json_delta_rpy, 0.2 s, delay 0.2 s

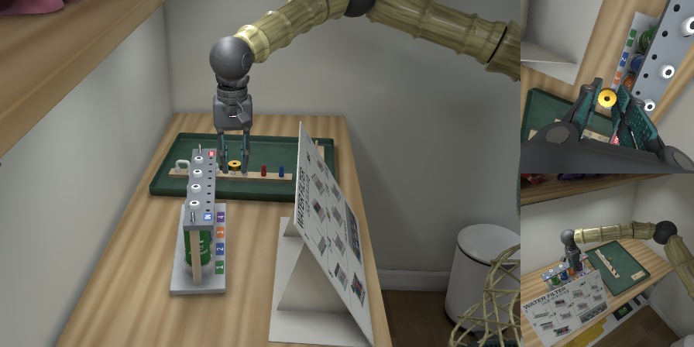R 848 -23 1006, 0 1 -100, 100 3 0, 27. Base. Camera 815 1047 1557, -2 -88 -48, -100 2 0

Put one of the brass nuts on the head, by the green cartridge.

{"arm": {"position": {"x": 16.0, "y": 44.1, "z": 12.6}, "rotation": {"roll": -0.1, "pitch": 0.5, "yaw": 0.0}, "grip": 0.00}}
